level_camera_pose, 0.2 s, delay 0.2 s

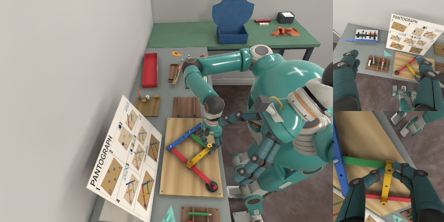R 146 751 578, 0 100 0, 79 0 -61, 14, tips 0 -16 145, 12 15 146, -12 16 147. L 121 375 278, -68 74 1, -5 -6 100, 126, tips 0 75 145, 12 -74 147, -12 -74 147. Base. Camera 809, -4 68 73, 100 6 0
R536688394500600500579500439014t500500500i500500500m500500500 L530594320432574501495494600126t500500500i500500500m500500500 B500500500

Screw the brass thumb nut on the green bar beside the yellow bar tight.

R537688394500600500496500400000t500507498i500495498m500493498
